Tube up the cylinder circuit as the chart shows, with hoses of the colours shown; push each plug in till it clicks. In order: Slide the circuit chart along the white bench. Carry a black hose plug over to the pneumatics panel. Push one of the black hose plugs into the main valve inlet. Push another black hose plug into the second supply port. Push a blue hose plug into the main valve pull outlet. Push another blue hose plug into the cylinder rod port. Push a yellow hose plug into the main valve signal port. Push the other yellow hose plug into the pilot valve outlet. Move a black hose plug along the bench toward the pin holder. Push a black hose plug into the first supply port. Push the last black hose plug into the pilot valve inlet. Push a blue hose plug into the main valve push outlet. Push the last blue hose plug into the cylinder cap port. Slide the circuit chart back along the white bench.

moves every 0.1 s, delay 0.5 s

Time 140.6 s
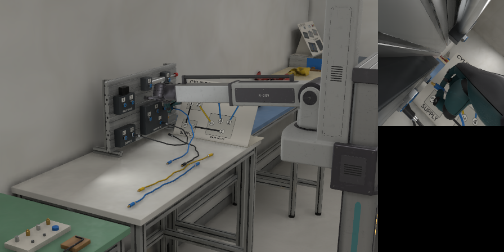C516 R480667919516590542529455585000t519537604i520557604m507533570r492529563l483531556e489631861

hold
hold
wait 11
Rt501507494i500493497
hold
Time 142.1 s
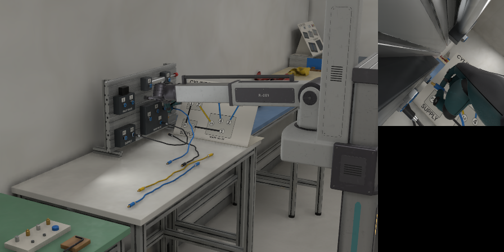C516 R480667919516590542529455585000t519537604i520557604m507533570r492529563l483531556e489631861

hold
hold
hold
hold
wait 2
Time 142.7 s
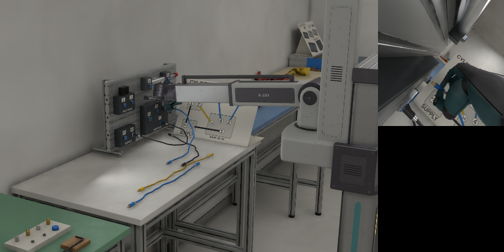C516 R480667919516590542529455585000t519537604i519558605m507533570r492529563l483531556e489631861

R499501501
R498501502
R498501503
R498500502
R498500502
hold
R499500501
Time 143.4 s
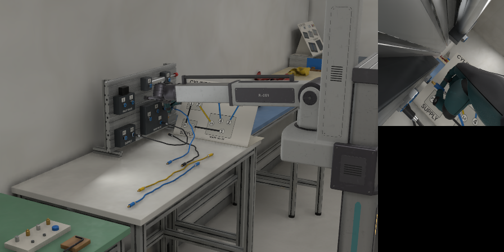C516 R480667919516590542529455585000t520537603i519558605m507533570r492529563l483531556e489632861

R498500501
hold
R498500502t499508494i502491495
R499500502t499510493i502490494
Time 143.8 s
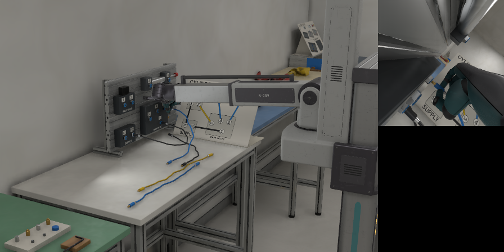C516 R479667920516590542529455585000t520537603i519558605m507533570r492529563l483531556e488632862

R499500501t500511491i502488492
Rt501513490i503486491
Rt501511492i502488493
R499500500500500500500t500509493i499490494
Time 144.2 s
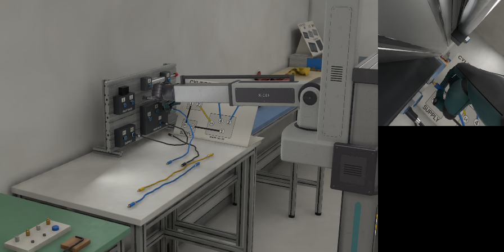C516 R479667920516590542529455585000t519537603i519558605m507533570r492529563l483531556e488632862

Rt501511492i502489494
R500501501t500507494i501494497l501500500
R500501501
hold
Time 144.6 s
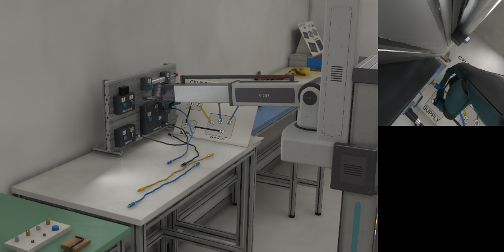C516 R479667920516589542529455585000t519537603i522557604m507533570r492529563l483531556e488632862

Rl501500501
hold
hold
R501500500
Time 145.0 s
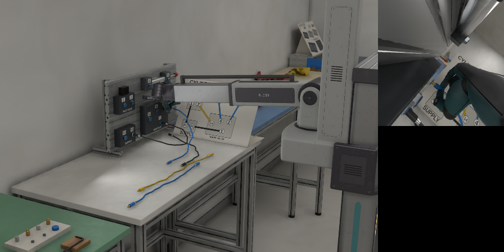C516 R479667920516589542529455584000t519537604i519557604m507533570r492529563l483531556e488632862

R503500499
R503500499
R503500499
hold
hold
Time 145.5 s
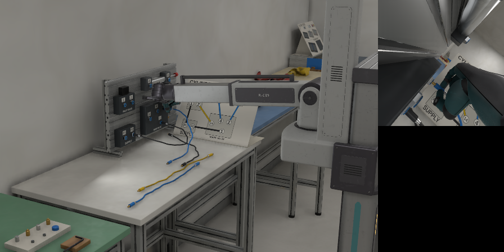C516 R479667920516589542529455584000t519537604i519557604m507533570r492529563l483531556e488632862

hold
hold
hold
hold
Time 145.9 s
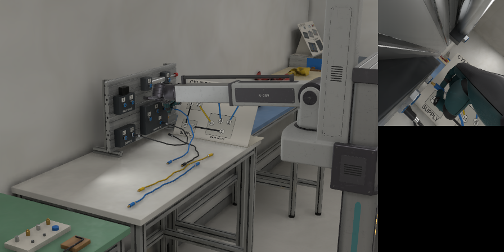C516 R480667919516589542529455585000t518537604i519557604m507533570r492529563l483531556e489632861

hold
hold
hold
hold
hold
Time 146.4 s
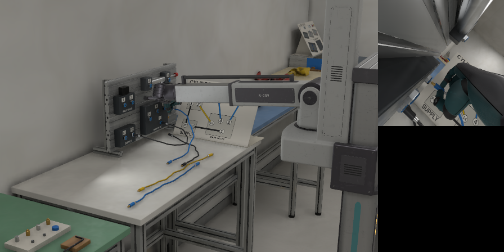C516 R480667919516589542529455585000t518537604i519557604m507533570r492529563l483531556e489632861

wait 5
Rt500508493
hold
hold
hold
R499499501
R498498501
R498498501
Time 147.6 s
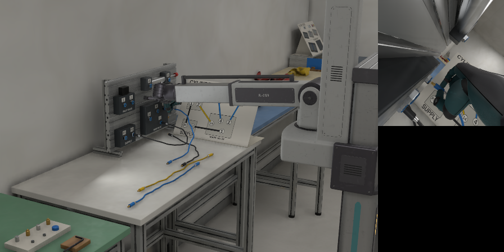C516 R480667919516589542529455585000t518537604i519557604m507533570r492529563l483531556e489632861

R498499501
R498500502
hold
R499500502
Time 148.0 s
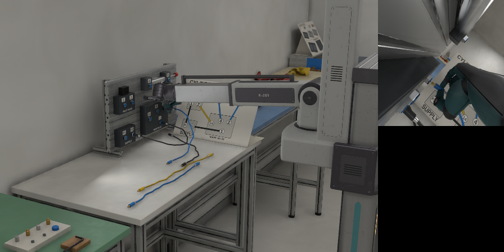C516 R480667919516589542529455584000t518537604i519557604m507533570r492529563l483531556e489631861

R498500501
R498500501
hold
hold
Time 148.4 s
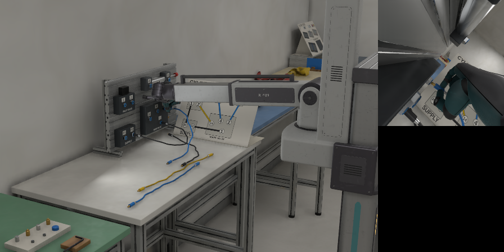C516 R479666920516589542529455585000t518537604i519557604m507533570r492529563l483531556e488631862

hold
hold
hold
hold
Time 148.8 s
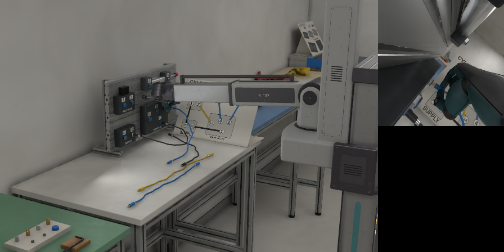C516 R478666920516589542529455584000t518537604i519557604m507533570r492529563l483531556e487631862

R499501500502502503500
R499502500503503506500
R499502500503503507500t501510491i502492496
R498502501503503507500t501511490i502491495
R497502501503502505500t501513489i502489494
R496501501502501503500t502513489i502487492
R496500502t502515488i502485490
R495501502i503484490
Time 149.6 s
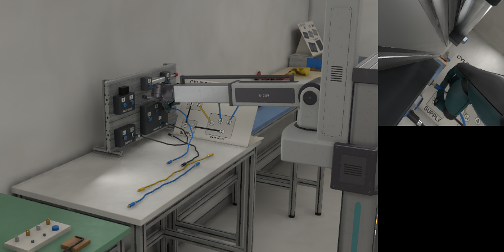C516 R478667920513589544533455583000t518537604i519557604m507533570r492529563l483531556e487632861

hold
Ri504484489
hold
hold
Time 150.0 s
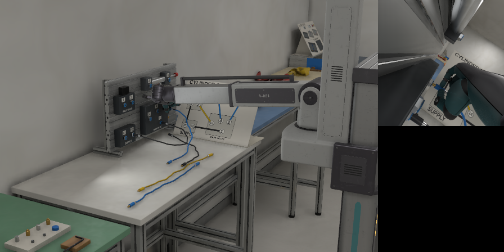C516 R478667920507588547540454579000t517538603i520558605m507533570r492529563l483531556e488633861

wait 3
R496501502t504518484i505480484
R494501503t504519484i505479484
Ri505479483
R493501503i505479484
R492502503
R492502504
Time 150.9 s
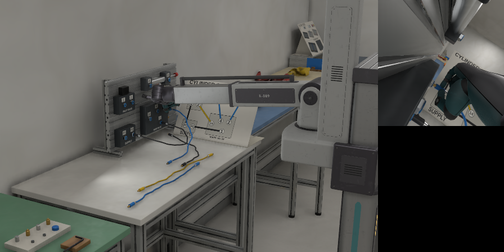C516 R477667920507588547540454579000t516539603i519558605m507533570r492529563l483531556e487633861

R492502504t505518486i506478481
R492501504
hold
R493502503
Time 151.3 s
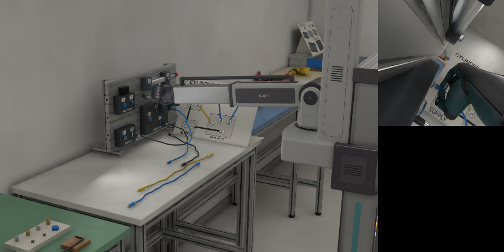C516 R477667920507588547540454579000t516539603i519558605m507533570r492529563l483531556e486633861

hold
hold
hold
hold
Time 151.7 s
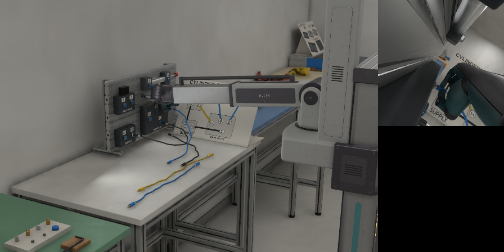C516 R476667921507588547541454579000t515539603i519558605m507533570r492529563l483531556e485634862

hold
R494502502
R495503502
R494503502
hold
R493503502
R493503501
R493502501
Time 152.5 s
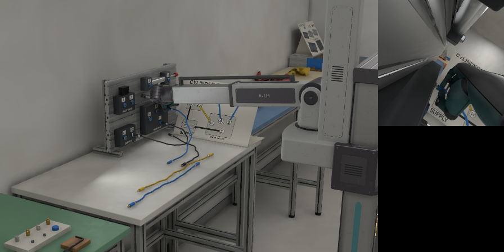C516 R476667921507588547541454579000t515539603i519558605m507533570r492529563l483531556e485634862

R493501501
R493500502
R494500503
R494501503
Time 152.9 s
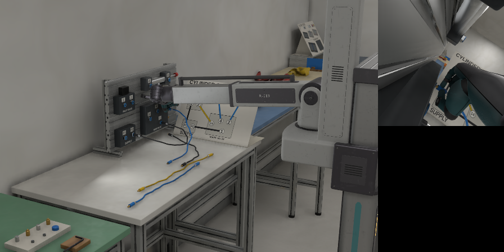C516 R476667921507588547541454579000t515539603i519558605m507533570r492529563l483531556e485634862

R495502503
R494502503
R493502502
R492502502
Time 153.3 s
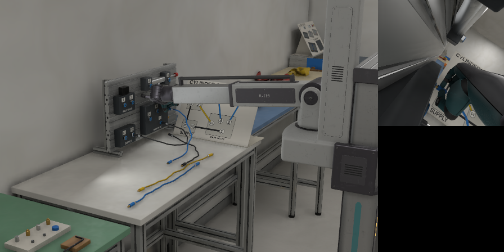C516 R476667921507588547541454579000t515539603i519558605m507533570r492529563l483531556e485634862

hold
hold
R494502502
hold
hold
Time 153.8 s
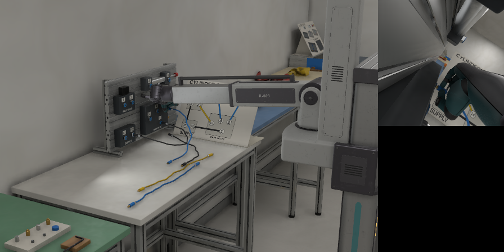C516 R475667921507588547541454579000t515539603i519558605m507533570r492529563l483531556e485634862

hold
hold
hold
R497501501
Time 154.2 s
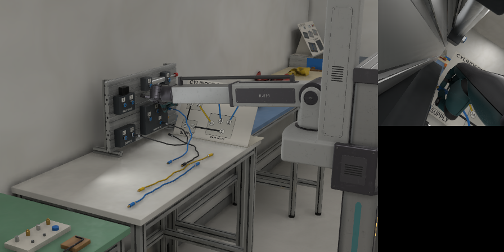C516 R475667921507588547541454579000t515539603i519558605m507533570r492529563l483531556e485634862

R500501500
R500501500
hold
Rt503520484i505480483
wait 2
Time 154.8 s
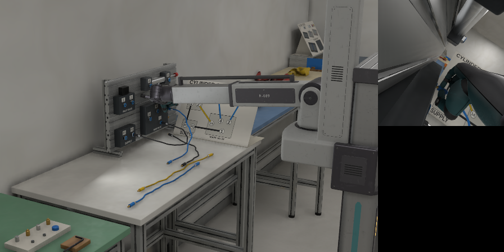C516 R475667921506588547540454579000t516538604i519557605m507533570r492529563l483531556e485633862

Rt502517489i504485489l500500501
Rt500506496i501494497r500500499l500500501
Rt500499500i500501500r501500500l501500500
Rr500500501l501500500
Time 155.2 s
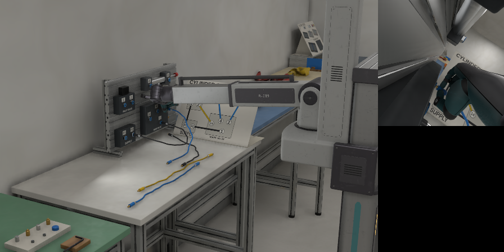C516 R475667921507588547540454579000t518538605i519556603m507533570r492529563l483531556e486633861

Rt500499500i500501500r499500500
Rt500498500i500501501r499500500
Rt500496501i499503501
Rt500493500i498508502m500500504r500500503l500500503
Rt500492499i498513501m500501505r499501506l500500508
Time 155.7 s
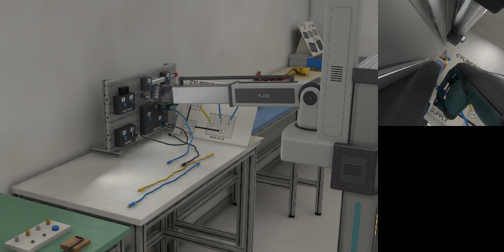C516 R475667921507588547540454579000t518537605i519557604m507533570r493529564l483531556e486633861

Ri499510501m500502511l500500507
Ri500504500m500501507l500501509
Ri500499500m499503509r500500506
Rm499502507l500501505
Rm500501503r500501504l500502505
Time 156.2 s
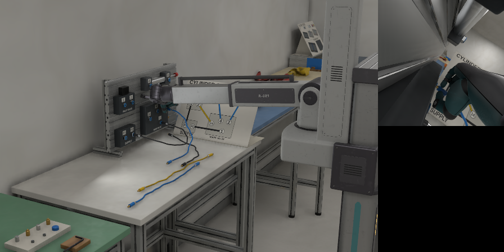C516 R475667921507588547540454579000t518533605i518561605m507533570r492529565l483531557e485633862

Rm500501503r500501502l500501502
Rm500501502r500501502l500501502
Rl500501502
R500500500500500501500
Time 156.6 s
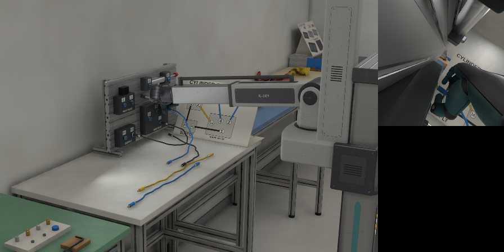C516 R475667921507588547540454579010t518527604i518569605m507534580r492530572l482531565e485633862

R502501500503498505500
R505502500506496510500
R507503500507495512500
R506503500506495512500
R503502500504497508500
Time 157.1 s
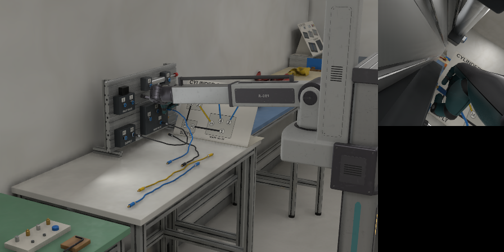C516 R475667921507588547540454579011t518527604i517568605m506536586r492531578l482532570e485633862

hold
hold
hold
hold
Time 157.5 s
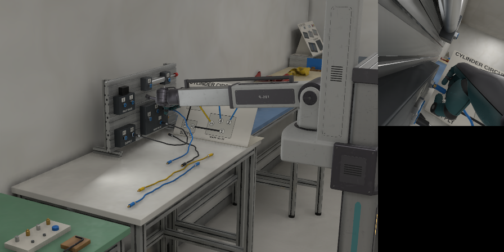C516 R477668921491584554542454578011t518527604i517568605m506536586r492531578l482533571e492636859

hold
hold
hold
R500501500500501500500
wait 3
Rt500503500i501496500
Rt500505500i501495499
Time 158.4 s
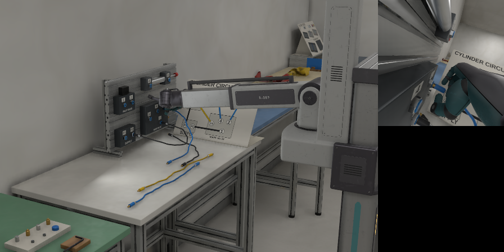C516 R477668921487582556543454578011t518527604i517568605m506536586r492531578l482533571e496637858

Ri501495499
Ri500495499
Rt500502500i500495499
Ri500496499
Rt500502500i501496499
Rt500503500i501496499
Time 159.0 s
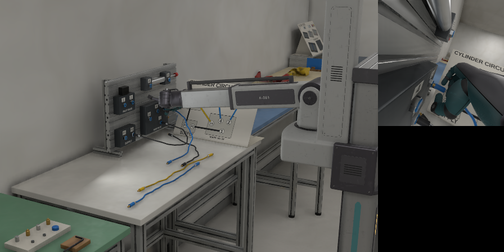C516 R477668921487582556544454577007t518529604i518566605m506536586r492531578l482533571e496638858

Rt500504500i500500501
Rt500502500i500499500
Rt501504497i501495497m500499499r500500498l501499499
Rt501509494i502489493m500498496r500499496l501499496
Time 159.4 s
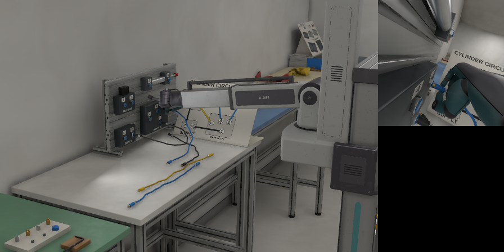C516 R477668921487582556544454577001t518532604i519560604m506536586r492531578l482533571e496638858

Rt502512492i503487491l502499496
Rm500498496r500499496l502499496
Rt501513493i503487492m500498496r500499496l502500496
Rm500498496r500499496l501499496
